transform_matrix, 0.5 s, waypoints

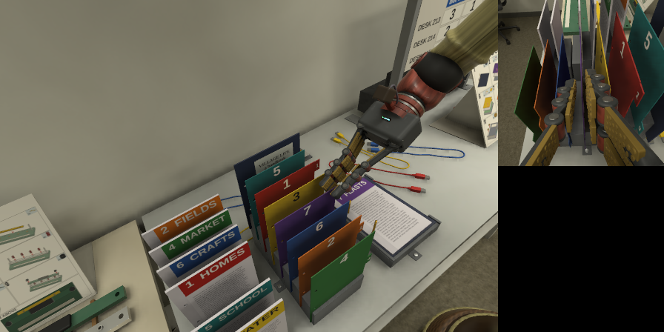R 517 396 256, 7 85 -52, 100 -8 0, 12. Base. Camera 304 688 630, 67 -36 -65, -58 -80 -15
matrix: 0.043 0.997 0.065 0.517 0.518 -0.078 0.852 0.396 0.854 -0.003 -0.520 0.256; gripper: 0.012
base: 0.000 0.000 0.000

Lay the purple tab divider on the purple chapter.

matrix: 0.047 0.997 0.067 0.519 0.516 -0.082 0.853 0.418 0.855 -0.006 -0.518 0.241
base: 0.000 -0.001 0.000
